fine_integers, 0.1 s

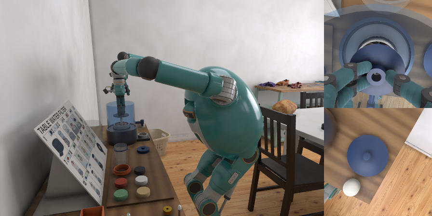R 518 -324 223, 14 9 -99, 53 -85 0, 126, tips 0 -94 133, 12 93 135, -12 93 134. L 519 -59 165, 0 1 -100, 9 -100 -1, 17, tips 0 18 145, 12 -17 147, -12 -17 146. Base. Camera 515 1054 438, -19 -95 -23, -98 20 -2
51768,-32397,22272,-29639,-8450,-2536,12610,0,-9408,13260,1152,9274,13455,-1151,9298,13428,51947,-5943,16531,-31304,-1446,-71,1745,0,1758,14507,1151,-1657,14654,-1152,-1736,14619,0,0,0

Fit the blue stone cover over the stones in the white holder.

51774,-32403,22253,-29641,-8448,-2531,12610,0,-9427,13244,1152,9306,13434,-1151,9251,13459,51877,-5875,16423,-31309,-1430,-68,254,0,1076,14245,1152,-1137,14466,-1151,-1216,14433,0,-3,-1
